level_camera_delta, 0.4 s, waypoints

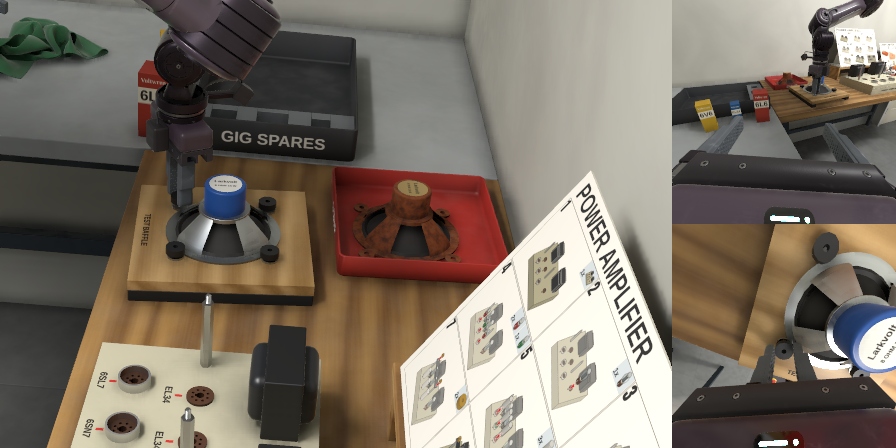R -145 781 1292, 0 100 0, 50 0 -87, 25. L -503 678 1590, 93 15 -34, -35 8 -93, 110. Base. Camera 840, 5 53 84, 100 -10 0

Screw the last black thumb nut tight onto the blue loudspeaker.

R500501500500608500492 L500500500500500500500
